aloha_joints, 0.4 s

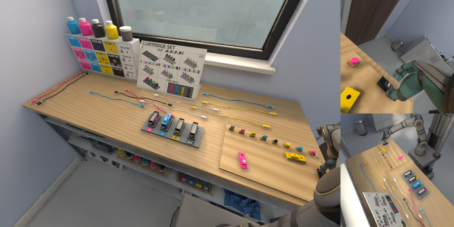R joints 30 13 0 104 -42 55 88, 395 -294 51, -1 0 -100, -9 -100 0, 35, tips 13 16 104, 21 63 106, 5 63 106. Torso joints 378. Base. Camera 15 187 552, 65 25 -72, 36 -93 0
[0.518, 0.219, 0.006, 1.815, -0.739, 0.962, 1.541, 0.43, 0.013, 0.016, 0.104, 0.021, 0.063, 0.106, 0.005, 0.063, 0.106, 0.378, 0.000, 0.000, 0.000]

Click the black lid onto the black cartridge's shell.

[0.514, 0.219, 0.006, 1.822, -0.745, 0.956, 1.551, 0.44, 0.013, 0.015, 0.105, 0.020, 0.062, 0.106, 0.005, 0.063, 0.106, 0.378, 0.000, 0.000, 0.000]
